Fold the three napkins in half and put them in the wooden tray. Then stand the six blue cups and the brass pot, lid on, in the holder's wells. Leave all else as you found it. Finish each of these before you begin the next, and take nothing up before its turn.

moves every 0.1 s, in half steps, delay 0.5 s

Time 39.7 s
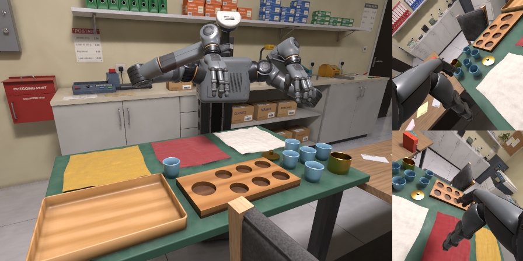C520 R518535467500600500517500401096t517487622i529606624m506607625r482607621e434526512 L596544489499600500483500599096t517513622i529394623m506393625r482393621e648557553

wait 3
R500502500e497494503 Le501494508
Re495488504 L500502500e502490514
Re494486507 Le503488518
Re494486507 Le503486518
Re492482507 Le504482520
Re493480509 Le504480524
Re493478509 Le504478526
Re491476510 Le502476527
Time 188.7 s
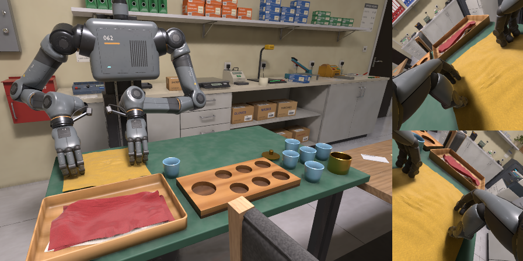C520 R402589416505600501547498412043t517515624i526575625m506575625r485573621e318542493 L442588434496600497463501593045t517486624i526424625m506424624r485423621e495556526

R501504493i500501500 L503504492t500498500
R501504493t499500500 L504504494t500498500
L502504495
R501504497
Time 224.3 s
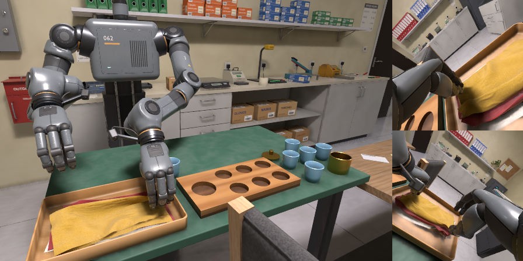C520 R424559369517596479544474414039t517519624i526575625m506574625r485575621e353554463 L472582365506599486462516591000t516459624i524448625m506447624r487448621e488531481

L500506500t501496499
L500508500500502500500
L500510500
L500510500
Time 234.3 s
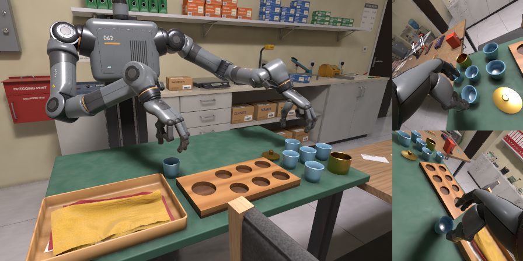C520 R478565411500600500581500442068t517505623i527589625m506589624r487540567e379548451 L589565453500600500419500558068t517495624i527411625m506411625r487460567e533523552

R498500505 L498498505 B502500500
R497500508 L495498509 B505500500
R496500510 L494500511 B507500500
R494502511 L495500513 B508500500
R492502516 L492500516 B509500500
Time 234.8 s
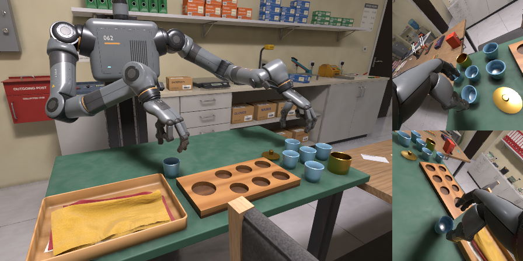C520 R478565411500600500581500442068t517505623i527589625m506589624r487540567e379549452 L589565453500600500419500558068t517495624i527411625m506411625r487460567e533523552

R489500522 L490500519 B511500500
R488498524 L490500523 B512500500
R488500524 L488500524 B514500500
R488500524 L486500525 B515500500
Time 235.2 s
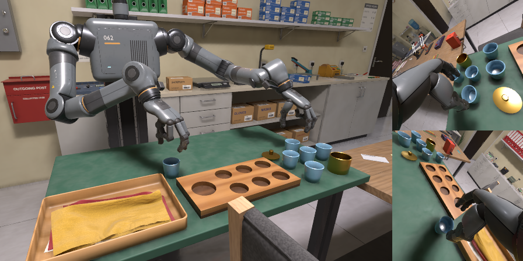C520 R478565411500600500581500442068t517505623i527589625m506589624r487540567e379550450 L588565453500600500419500559068t517495624i527411625m506411625r487460567e533523552

R489500526 L486500525 B515500500
R488502529 L487500527 B515500500
R486500529 L486500529 B516500500
R486500529 L486500529 B516500500
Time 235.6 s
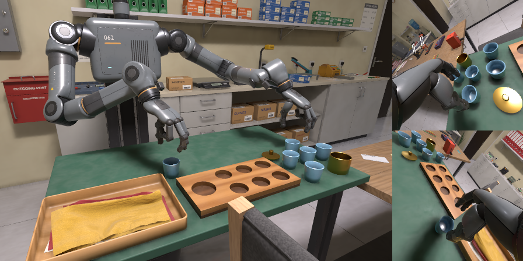C520 R478565411500600500581500442068t517505623i527589625m506589624r487540567e379551448 L588564454500600499419501558068t517495624i527411625m506411625r487460567e534522553

R487500527 L487500527 B516500500
R487500527 L487500527 B515500500
R487500527 L486500525 B514500500
R486500525 L488500524 B513500500
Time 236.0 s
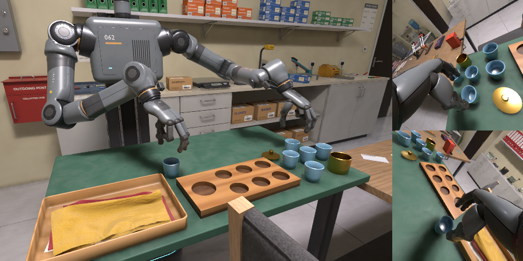C520 R478565411500600500581500442068t517505623i527589625m506589624r487540567e379553445 L588565454500600499419501558068t517495624i527411625m506411625r487460567e535522553

R488500522 L489498522 B513500500
R490500519 L490500519 B511500500
R493500516 L492502516 B510500500
R493500516 L493500516e495492515 B508500500
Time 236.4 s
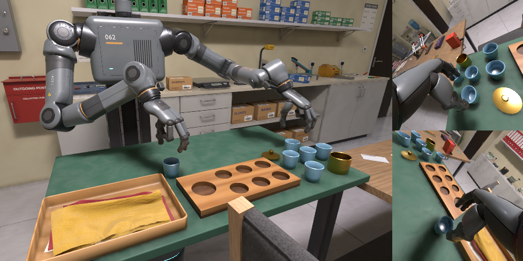C520 R478565411500600500581500442068t517505623i527589625m506589624r487540567e379555442 L588565453500600499419501558068t517495624i527411625m506411625r487460567e535521553

R495498513 L493498514 B507500500
R495500509 L495498509 B505500500
R498500505 L497500503
hold
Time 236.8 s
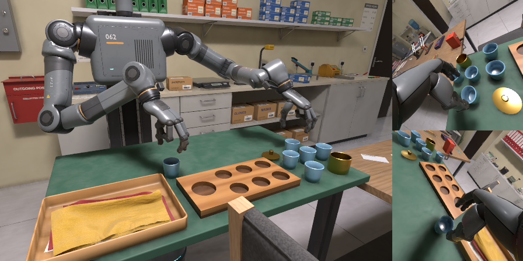C520 R478565410500600500581500442068t517505623i527589625m506589624r487540567e379556439 L589565453500600499419501558068t517495624i527411625m506411625r487460567e535521553

hold
hold
hold
L500500500
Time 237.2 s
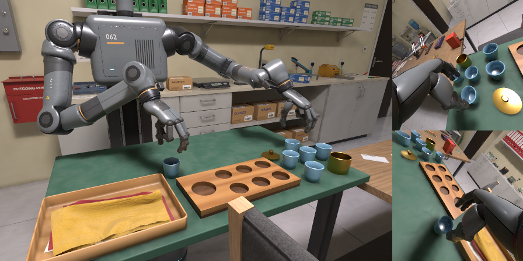C520 R478565410500600500581500442068t517505623i527589625m506589624r487540567e379556438 L589565453500600499419500558068t517495624i527411625m506411625r487460567e535520553

hold
hold
R499510503t500502500 L498510501t500498500i500502500m500502500
R499522503t500506500i500498500m500498500r500500499 L496522502t500497500i500501500r500500499
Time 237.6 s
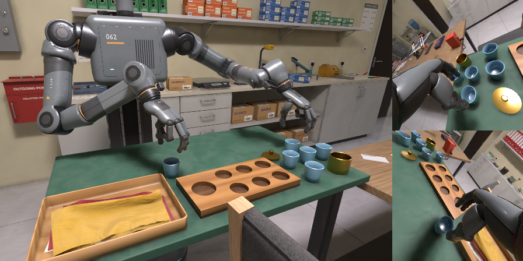C520 R478565411500600500581500442068t517505623i527589625m506589624r487540567e379556438 L588565453500600499419500558068t517495624i527411625m506411625r487460567e535520553

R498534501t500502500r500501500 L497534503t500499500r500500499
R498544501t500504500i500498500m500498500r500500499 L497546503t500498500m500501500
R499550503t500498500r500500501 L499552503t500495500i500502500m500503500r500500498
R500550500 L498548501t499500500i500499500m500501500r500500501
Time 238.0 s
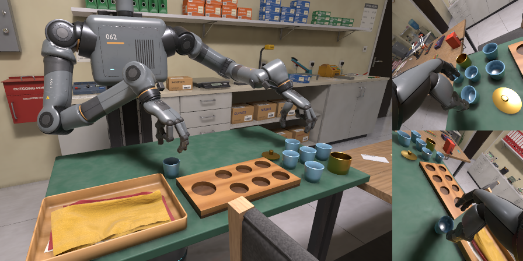C520 R478566411500600500581500442068t517505623i527589625m506589624r487540567e379556438 L588565453500600499419500558067t517495624i527411625m506411625r487460567e535520553

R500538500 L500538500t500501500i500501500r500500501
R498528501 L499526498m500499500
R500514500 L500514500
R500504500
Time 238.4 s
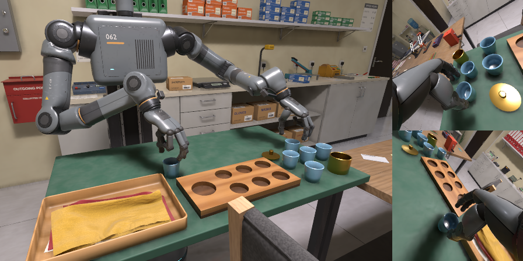C520 R478575411500600500581500442062t517509623i527587625m506587624r487540566e375557441 L588575454500600500419500558063t517492624i527412625m506413625r487460566e533524553

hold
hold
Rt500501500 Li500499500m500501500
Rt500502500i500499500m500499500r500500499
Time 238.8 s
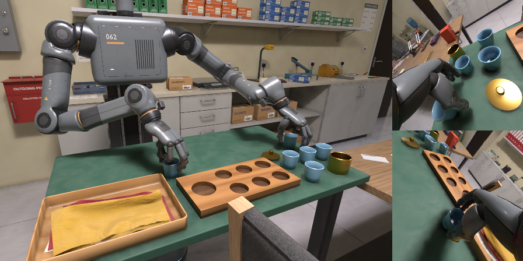C520 R478581411500600500581500442064t517507623i527587625m506587625r487540567e373558443 L588581454500600500419500558063t517493624i527413625m506414625r487460567e532527552

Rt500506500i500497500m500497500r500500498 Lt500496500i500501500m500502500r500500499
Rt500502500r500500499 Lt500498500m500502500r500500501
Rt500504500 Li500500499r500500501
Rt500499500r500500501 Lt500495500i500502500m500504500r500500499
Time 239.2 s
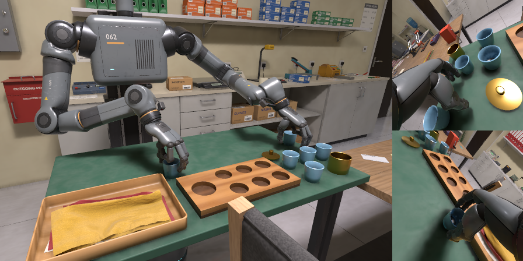C520 R478581411500600500581500442063t517507623i527587625m506587625r487540567e373558443 L588581454500600499419500558063t517493624i527413625m506414625r487460567e532527552

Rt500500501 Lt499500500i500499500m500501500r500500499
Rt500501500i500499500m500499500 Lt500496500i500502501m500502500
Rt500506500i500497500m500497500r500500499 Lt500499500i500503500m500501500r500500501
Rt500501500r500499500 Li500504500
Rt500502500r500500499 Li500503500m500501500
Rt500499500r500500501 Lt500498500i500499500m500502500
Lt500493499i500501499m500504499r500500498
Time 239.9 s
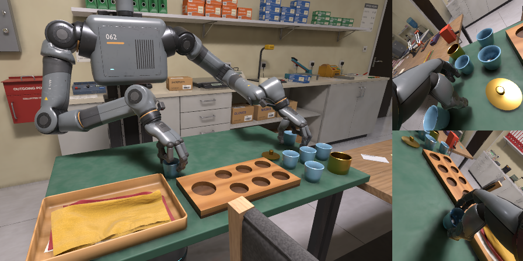C520 R478581411500600500581500442057t517510624i527584625m506584625r487540567e373558443 L588581454500600499419500558057t517489624i527414625m506417625r487460566e532527552

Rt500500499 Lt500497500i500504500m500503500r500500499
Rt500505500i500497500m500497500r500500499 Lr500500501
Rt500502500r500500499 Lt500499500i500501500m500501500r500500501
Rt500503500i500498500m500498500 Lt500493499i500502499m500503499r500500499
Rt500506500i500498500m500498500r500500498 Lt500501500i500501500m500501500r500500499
